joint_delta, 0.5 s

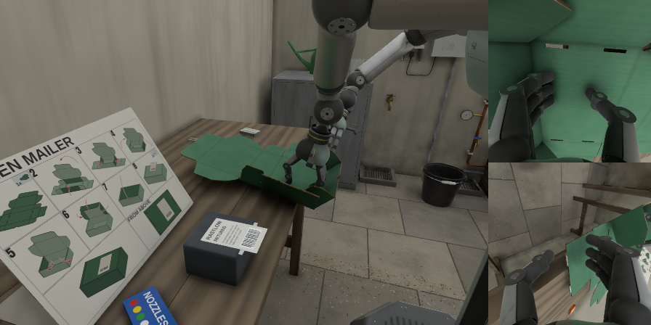R joints 63 73 -104 101 -23 19 21, 455 -268 5, 20 67 -71, -16 74 66, 50, tips 0 -35 145, 23 33 147, 0 33 147, -23 33 147. L joints 95 12 -125 103 -55 -17 -2, 495 48 22, 24 0 -97, 97 -2 24, 50, tips 0 35 145, 23 -33 147, 0 -33 147, -23 -33 147. Torso joints 822. Base. Camera 384 833 460, 31 -85 -43, -94 -34 -1

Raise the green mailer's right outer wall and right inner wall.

R521496473499511499506499t500500500i500500500m500500500r500500500 L493496495491505495496501t500501500i500500499m500501501r500495501 T498 B500500500
